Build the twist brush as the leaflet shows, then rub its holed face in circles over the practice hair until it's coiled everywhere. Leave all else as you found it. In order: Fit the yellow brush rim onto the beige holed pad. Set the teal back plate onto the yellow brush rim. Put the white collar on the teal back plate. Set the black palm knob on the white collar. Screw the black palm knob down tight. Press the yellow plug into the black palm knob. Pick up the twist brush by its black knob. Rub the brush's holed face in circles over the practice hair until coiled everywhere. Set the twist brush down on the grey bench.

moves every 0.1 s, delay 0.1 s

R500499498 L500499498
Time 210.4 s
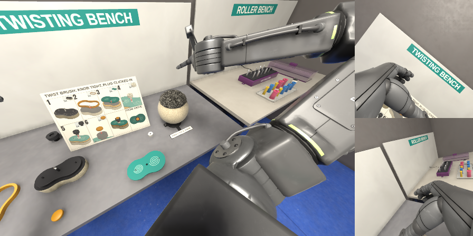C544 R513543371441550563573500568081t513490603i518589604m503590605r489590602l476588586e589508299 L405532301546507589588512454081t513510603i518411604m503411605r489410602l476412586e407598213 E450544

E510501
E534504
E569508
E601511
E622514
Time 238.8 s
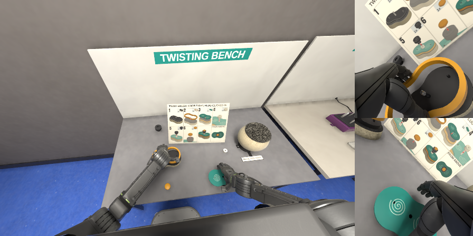C549 R568686298501600494488506599081t513478597i518601597m503602598r489602595l476599577e618596241 L485680327500600500515500401081t515511603i518412604m502415604r489414602l477408582e444628242 E493549

hold
hold
hold
hold
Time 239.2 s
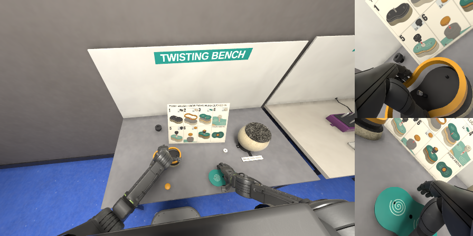C549 R568686298501600494488506599081t513478597i518601597m503602598r489602595l476599577e619596241 L486680327499600500517500401081t515511603i518412604m502415604r489414602l477408582e446628242 E493549

hold
L500501498500500498500
L501502498499500497500
L501506498499500497500
L500510499
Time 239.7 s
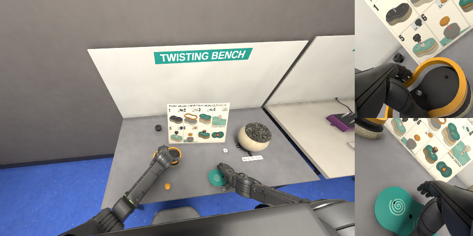C549 R568686298501600494488506599081t513478597i518601597m503602598r489602595l476599577e619596241 L486681327501600500517499401081t515511603i518412604m502415604r489414602l477408582e446628242 E493549

L500512499
L500511499
L500510499
L499509499
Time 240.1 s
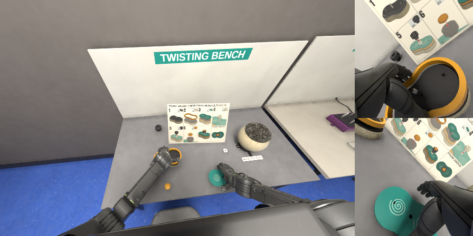C549 R568686298501600494488506599081t513478597i518601597m503602598r489602595l476599577e619596241 L486684327502600499517499401081t515511603i518412604m502415604r489414602l477408582e446628242 E493549

L499508499
L499507499
L499505499
hold
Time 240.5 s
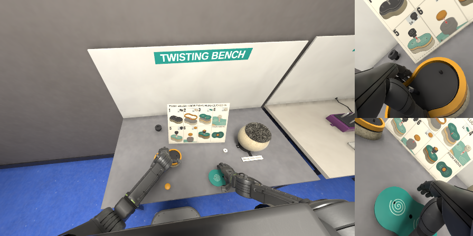C549 R568686298501600494488506599081t513478597i518601597m503602598r489602595l476599577e619596241 L487687327502600499516499401081t515511603i518412604m502415604r489414602l477408582e447628243 E493549

hold
hold
L499500499500501499500t499491502m500504500r500503501
Lt500497501i500501500m500501500r500501500
Lt500501500i500499500m500499500r500499500
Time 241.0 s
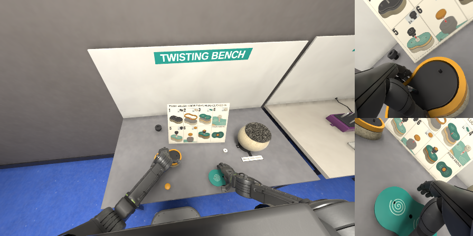C549 R568686299501600494488506599081t513478597i518601597m503602598r489602595l476599577e619596241 L486688327503600499516499401081t515511603i518411603m502415604r488414602l477408582e447628243 E493549

L500498499500500500500i500498499m500499500r500499500l500498499
L500494499t500501500i500497499m500498500r500498500l500497498
L499487499501500500500t500502499i500497498m500497500r500497500l500497498
L497479498503500500500t499505497i500494496m500493499r500493498l500496496
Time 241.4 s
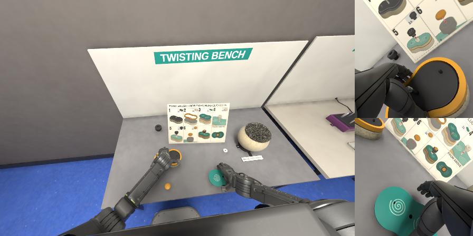C549 R568686298501600494488506599081t513478597i518601597m503602598r489602595l476599577e619596241 L486685327503600499516499401081t515514602i518408602m502412604r489410601l476404580e447628242 E493549

L493473496505501500500t499506497i500493496m501490497r500491496
L482470491511503500500t498504497r501493497l500499499
L470471486516505500500t498501499i500498500
L459476481520507501500i500501501l499500500e450496460
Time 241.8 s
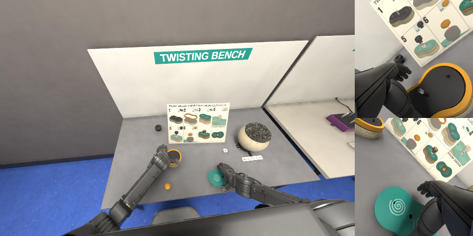C549 R568686298501600494488507599081t513478597i518601597m503602598r489602595l476599577e619596241 L482678325503600508514508401081t513518599i518402599m503403601r489403598l477404579e440628236 E493549

L452481478522507501500i500502502l499501501e447491455
L449486477523508501500
L447489476522508501500m500501500
L445491475517509503500l500501500
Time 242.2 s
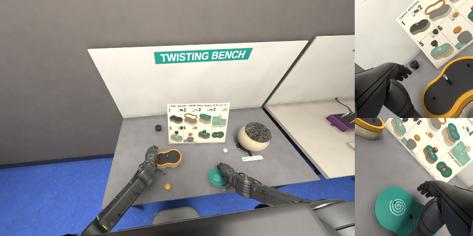C549 R568686299501600494488506599081t513478597i518601597m503602598r489602595l476599577e619596241 L468672320503595531506531405081t513518599i518404600m503403601r490402598l476405581e425625223 E493549

L442493474511509507500
L439494474506508510500e452470472
L437495475503507512500e452466477
L438496476501507512500
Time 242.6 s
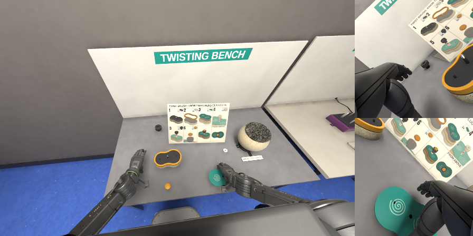C549 R568686299501600494488506599081t513478597i518601597m503602598r489602595l476599577e619596241 L449670312498592540494540409081t512518600i518404601m503404601r490402598l477408583e411616212 E493549

L443497478501506511500
L460498484500505508500
hold
hold
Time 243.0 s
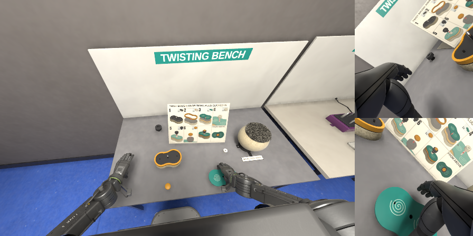C549 R568686299501600494488506599081t513478597i518601597m503602598r489602595l476599577e619596241 L435669307492591541485540409081t512518600i518404601m503404601r490402598l477408583e402608208 E493549

L498500499
hold
hold
hold
hold
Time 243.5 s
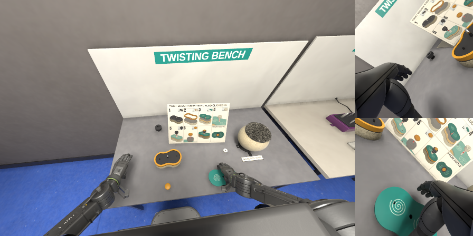C549 R568686299501600494488506599081t513478597i518601597m503602598r489602595l476599577e619596241 L434669306491591541484539409081t512518600i518404601m503404601r490402598l477408583e401608207 E493549

R499507497
R499514496501501500500e494509498
R499521496
R499522498
R499521498
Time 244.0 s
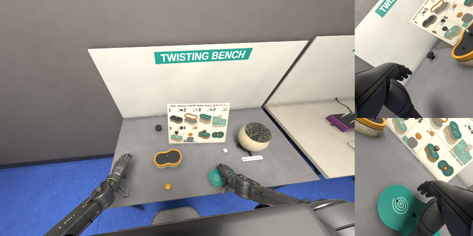C549 R568690298501600494489506599081t513478597i518601597m503602598r489602595l476599577e617599240 L434669306491591541485539409081t512518600i518404601m503404601r490402598l477408583e401608208 E493549

R500518499
R500513500
R500509500
R500505500
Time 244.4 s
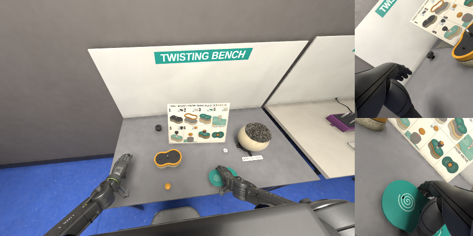C549 R568695298501600494489506599081t513478597i518601597m503602598r489602595l476599577e614602240 L434669306491591541484539409081t512518600i518404601m503404601r490402598l477408583e401607208 E493549

hold
hold
hold
Rt493500500
Rt492507503
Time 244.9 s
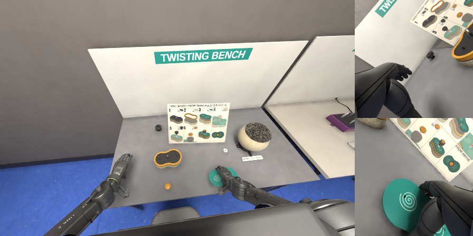C549 R568696298501600494489506599081t513478597i518601597m503602598r489602595l476599577e614603240 L434669306491591541484539409081t512518600i518404601m503404601r490402598l477408583e401608208 E493549

Rt493511505
Rt493510504
Rt495515504
Rt496518504
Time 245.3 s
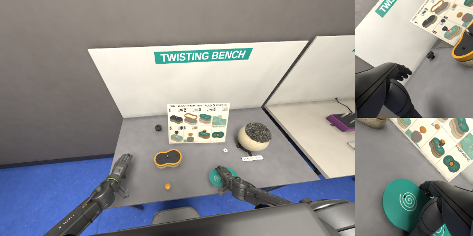C549 R568696298501600494489506599081t503487601i518601597m503602598r489602595l476599577e614603240 L434669306491591541485539409081t512518600i518404601m503404601r490402598l477408583e401608208 E493549

Rt498517504
Rt500515503
Rt500515502
Rt499517501
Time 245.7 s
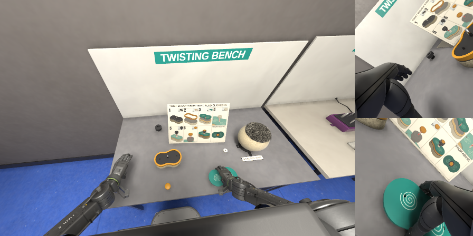C549 R568696298501600494489506599081t499502605i518602596m503602598r489602595l476599577e614602240 L434669306491591541485539409081t512518600i518404601m503404601r490402598l477408583e401607208 E493549

Rt499519501r500499500
Rt499519500
hold
Rt501518500r500496502
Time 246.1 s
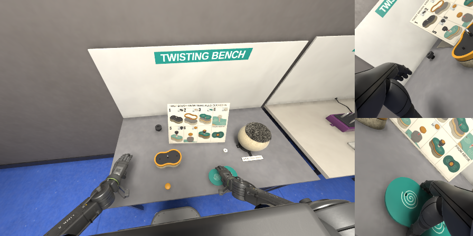C549 R568696298501600494489506599081t497508605i518605594m503602598r490605593l476599577e614602240 L434669306491591541485539409081t512518600i518404601m503404601r490402598l477408583e401608208 E493549

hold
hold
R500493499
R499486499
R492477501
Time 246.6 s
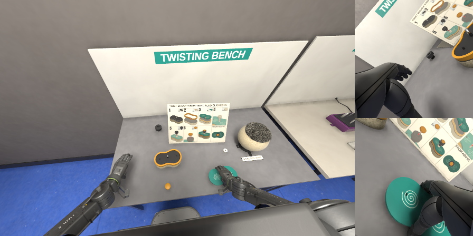C549 R568696298501600494489506599081t497510605i518606594m503603598r490606593l476599577e615602240 L434669306491591541485539409081t512518600i518404601m503404601r490402598l477408583e401607208 E493549

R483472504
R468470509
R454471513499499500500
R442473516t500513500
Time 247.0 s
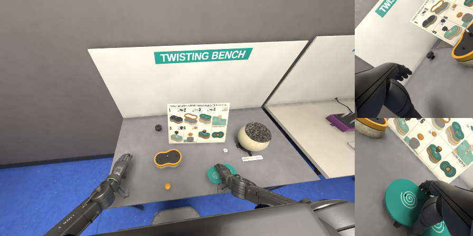C549 R562687299501600495489505599072t498519605i518602596m503603598r490603594l476599577e615602242 L434669306491591541484539409081t512518600i518404601m503404601r490402598l477408583e401608208 E493549

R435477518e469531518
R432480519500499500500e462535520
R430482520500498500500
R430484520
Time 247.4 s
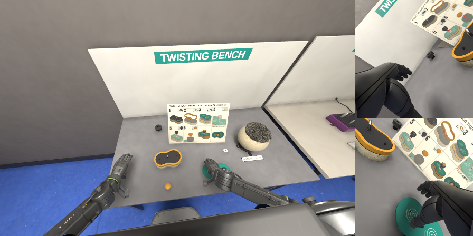C549 R542680305501600494488506599063t497526605i518601597m503602598r490601595l476599577e604612247 L434669306491591541485539409081t512518600i518404601m503404601r490402598l477408583e401608207 E493549

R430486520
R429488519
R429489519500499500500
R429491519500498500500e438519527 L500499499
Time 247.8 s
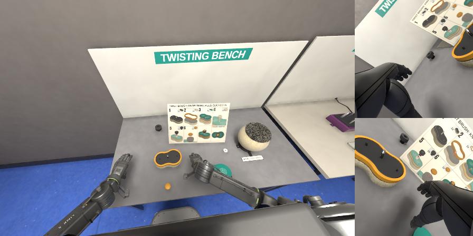C549 R520676311501600493487507599063t497526605i518601597m503602598r490601595l476599577e586622254 L434669306491591541485539409081t512518600i518404601m503404601r490402598l477408583e401608207 E493549

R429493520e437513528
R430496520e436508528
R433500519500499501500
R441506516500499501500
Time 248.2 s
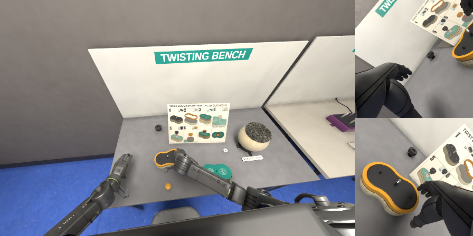C549 R498675317502600493485507599063t497526605i518601597m503602598r490601595l476599577e566626262 L434669306491591541485539409081t512518600i518404601m503404601r490402598l477408583e401607207 E493549

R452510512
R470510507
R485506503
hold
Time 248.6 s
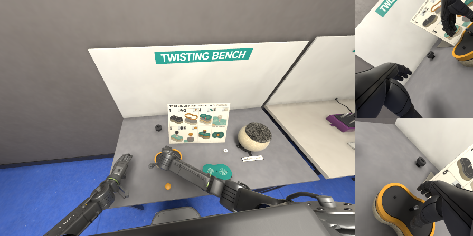C549 R484678321502600493485508599063t497526605i518601597m503602598r490601595l476599577e554625266 L434669306491591541485539409081t512518600i518404601m503404601r490402598l477408583e402607207 E493549

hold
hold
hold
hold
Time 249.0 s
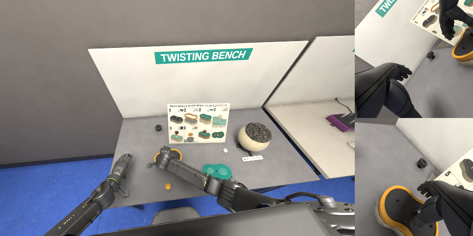C549 R483678321501600493485507599063t497526605i518601597m503602598r490601595l476599577e553625266 L434669306491591541485539409081t512518600i518404601m503404601r490402598l477408583e402607207 E493549

hold
hold
R502500499
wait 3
R515498496505501502500t506492501i500483506m500484505r500481506l500489509
R531498493510502504500t511475500i500477509m500478507r500477507l500484512
R550498488515503507500t510471499i500486507m500485506r500486506l499490507
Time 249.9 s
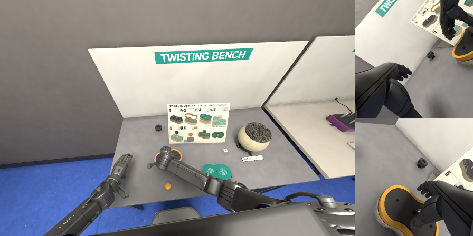C549 R485678321501600495485505599058t500523605i518593600m503594601r490592599l476594581e558626264 L434669306491591541485539409081t512518600i518404601m503404601r490402598l477408583e402607207 E493549

R561498485519504509500t510471497i500498503m500500502r500500502l500497502e566500464
R568498483521505510500t506477495i500512497m500511498r500512498l500507495e570495459
R570498482522505510500t504480493i500516493m500516494r500516494l501511492e568489457
R570499482521505510500t499486493i500514492m500513493r500512495l501508494e563484456
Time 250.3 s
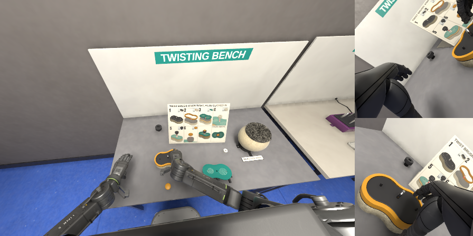C549 R502677318492599515490484598081t512489603i518590604m503591604r490590601l476590584e578625252 L434669306491591541485539409081t512518600i518404601m503404601r490402598l477408583e401607207 E493549

R570500482519505509500r500509495e557479458
R569500483508505504500m500503498l500504497e553475471
R570501485496505499500t502498499e551471486
R570502487486505495500e549468500
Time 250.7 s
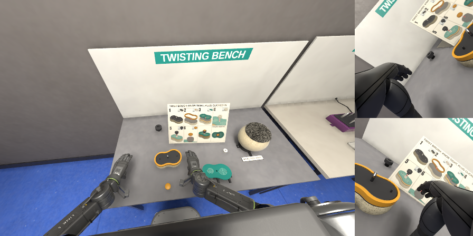C549 R524677314485594531498468595081t510479597i518601597m503602598r490601595l477597579e596618242 L434669306491591541485539409081t512518600i518404601m503404601r490402598l477408583e401607208 E493549

R570504489480505493500e547465508
R568507489478505493500e542464512
R565511489478505492500e536466514
R555516491480505493500
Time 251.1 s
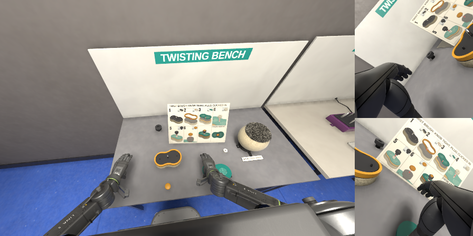C549 R545679310492599513501487599081t513478597i518601597m503602598r490602595l477597578e609607245 L434669306491591541484539409081t512518600i518404601m503404601r490402598l477408583e401607207 E493549

R543520493483504494500
R527516496488503496500
hold
hold
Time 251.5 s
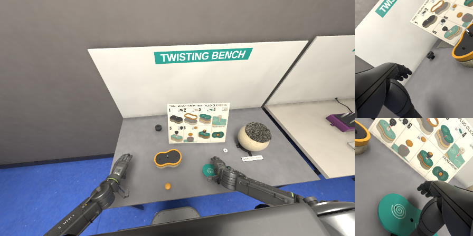C549 R559685307499600495505505600081t513478597i518601597m503602598r490602595l477597578e613603248 L434669306491591541485539409081t512518600i518404601m503404601r490402598l477408583e401607207 E493549

hold
R501500499
hold
R500502499
R500512499
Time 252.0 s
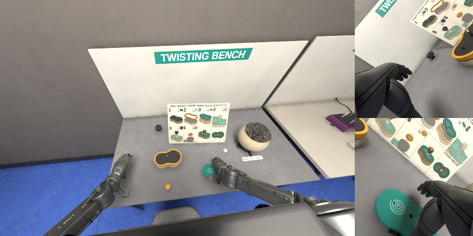C549 R560685307499600494506506600081t513478597i518601597m503602598r490602595l477597578e613603248 L434669306491591541485539409081t512518600i518404601m503404601r490402598l477408583e401607207 E493549

R499523499500501500500
R499528499
R499526499
R499520498
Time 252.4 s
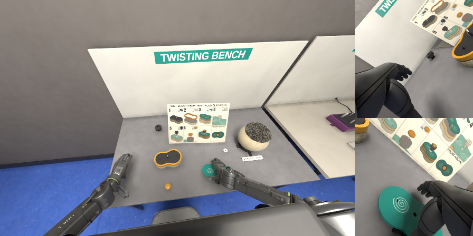C549 R559691307499600494506506600081t513478597i518601597m503602598r490602595l477597578e609607247 L434669306491591541485539409081t512518600i518404601m503404601r490402598l477408583e401607207 E493549

R500515499
R500510499
R501507499
R502504496500499500500
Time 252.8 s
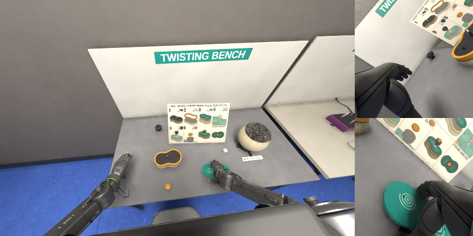C549 R559696307499600494506506600081t513478597i518601597m503602598r490602595l477597578e607609247 L434669306491591541485539409081t512518600i518404601m503404601r490402598l477408583e401607207 E493549

R503502494500497500500
R504500491500496500500
R505500490500496500500
R506500489500496500500
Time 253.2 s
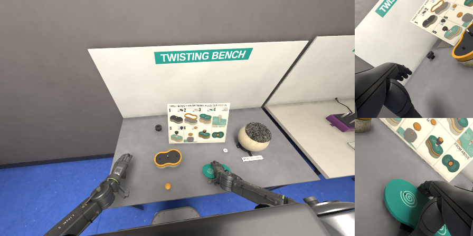C549 R560697306500600494504506600081t513478597i518601596m503603598r490602595l477597578e609608246 L434669306491591541485539409081t512518600i518404601m503404601r490402598l477408583e401607207 E493549

R506500489500496500500m500498501
hold
hold
R501499501
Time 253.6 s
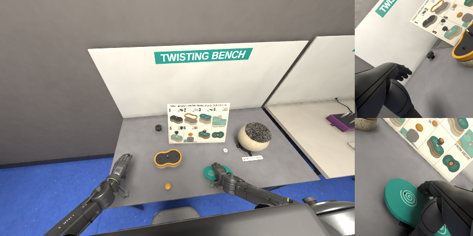C549 R562697303500600494500506600081t513478597i518601596m503602598r490602595l477597578e610607245 L434669306491591541485539409081t512518600i518404601m503404601r490402598l477408583e401607207 E493549

R500498504m500498500
R500498505
Rm500500499
Rm500501500
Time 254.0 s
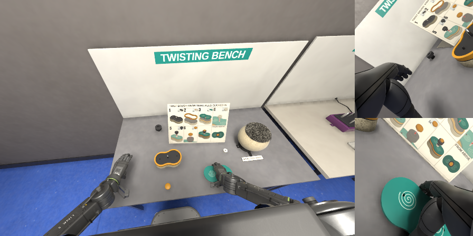C549 R562697304500600494500506600081t513478597i518601596m503600598r490602595l477597578e610607246 L434669306491591541485539409081t512518600i518404601m503404601r490402598l477408583e401607207 E493549

hold
Rm500501500
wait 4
R499500499
hold
hold
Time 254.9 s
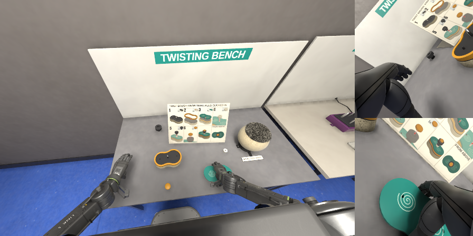C549 R562697304500600494500506600081t513478597i518601596m503602598r490602595l477597578e610607246 L434669306491591541485539409081t512518600i518404601m503404601r490402598l477408583e401607207 E493549

hold
R499499497
R498498495e501498500
R498498495e501498500
R498499496e501499501
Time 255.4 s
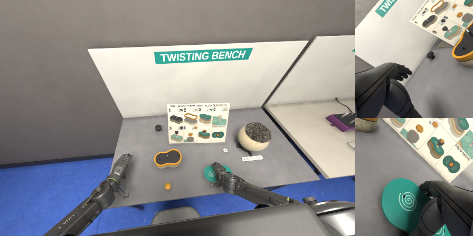C549 R561697303500600494500506600081t513478597i518601596m503602598r490602595l477598578e610607246 L434669306491591541484539409081t512518600i518404601m503404601r490402598l477408583e401607207 E493549

hold
hold
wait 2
Rt492502501
Rt493509504
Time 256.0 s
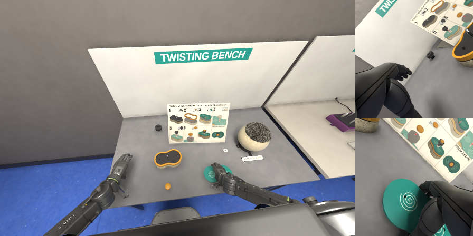C549 R561696303500600494500506600081t513478597i518601596m503602598r490602595l477598578e610607246 L434669306491591541485539409081t512518600i518404601m503404601r490402598l477408583e401607207 E493549

Rt493511504
Rt494512504
Rt497517505
Rt499515504
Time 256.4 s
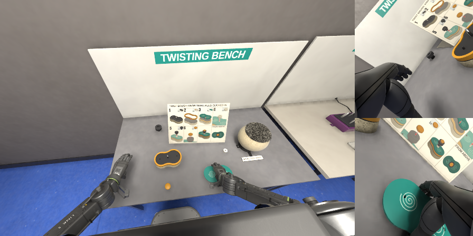C549 R561696303500600494500506600081t503489601i518601596m503602598r490602595l477598578e610607246 L434669306491591541485539409081t512518600i518404601m503404601r490402598l477408583e401607207 E493549

Rt499515503
Rt499516502
Rt499516502
Rt499516501
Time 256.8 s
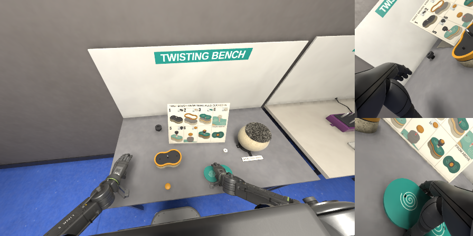C549 R561696303500600494500506600081t502505605i518603596m503602598r490603595l477598578e610607246 L434669306491591541485539409081t512518600i518404601m503404601r490402598l477408583e401607207 E493549

Rt498516500
Rt497516500
Rt497516500i500496503
Rt499515500i500495503r500496502
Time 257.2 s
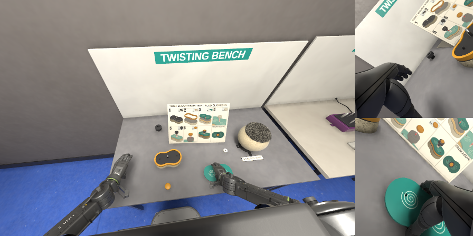C549 R561696303500600494500506600081t499508605i518605594m503602598r490605593l477598578e610606246 L434669306491591541485539409081t512518600i518404601m503404601r490402598l477408583e401607207 E493549

hold
hold
R501498500
R501495499
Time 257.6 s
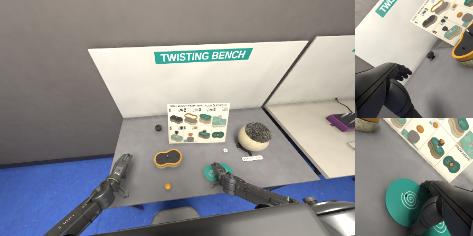C549 R561696303500600494500506600081t498508605i518605594m503603598r490606593l477598578e610606246 L434669306491591541485539409081t512518600i518404601m503404601r490402598l477408583e401607207 E493549

R501490499
R500486499
R500481499
R500478500
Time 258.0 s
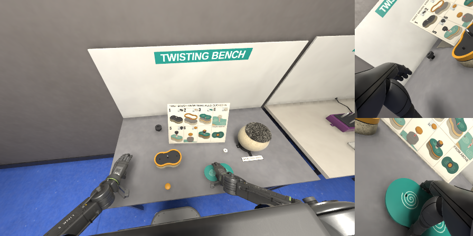C549 R561693303500600494500506600081t498509605i518606594m503603598r490606593l477598578e612605246 L434669306491591541485539409081t512518600i518404601m503404601r490402598l477408583e401607207 E493549

R500482500
hold
hold
hold
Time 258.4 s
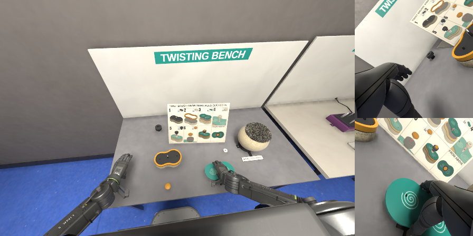C549 R561688303500600494500506600081t497509605i518606594m503603598r490606593l477598578e614602246 L434669306491591541485539409081t512518600i518404601m503404601r490402598l477408583e401607207 E493549

hold
R487492502
R474485505500499500500
R456480510500498500500
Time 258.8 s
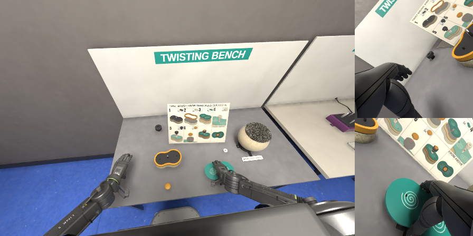C549 R558687303500600494500506600081t497509605i518606594m503603598r490606593l477598578e613603247 L434669306491591541484539409081t512518600i518404601m503404601r490402598l477408583e401607207 E493549

R444479514500497500500e474524516
R435481516499496501500e465529520
R431482517499496501500e459531522
R429484517499496501500e453531523
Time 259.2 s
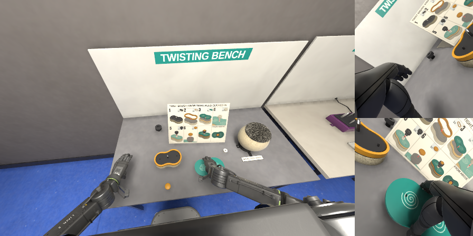C549 R540681308500600493496507600081t497509605i518606594m503603598r490606593l477598578e604612252 L434669306491591541485539409081t512518600i518404601m503404601r490402598l477408583e401607207 E493549

R429485516500496501500e449529524
R429486517500496501500
R429487516500496501500
R428489517500496501500
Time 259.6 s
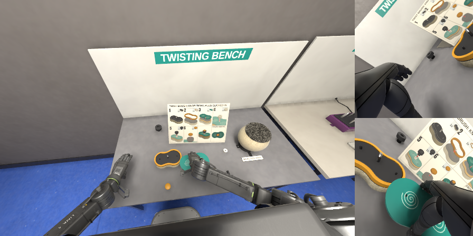C549 R518677313499600492492508599081t497509605i518606594m503603598r490606593l477598578e587620259 L434669306491591541485539409081t512518600i518404601m503404601r490402598l477408583e401607207 E493549

R428491517500496501500
R429493517500496501500e437509526
R432497516500496501500e438504525
R440503513e445501521
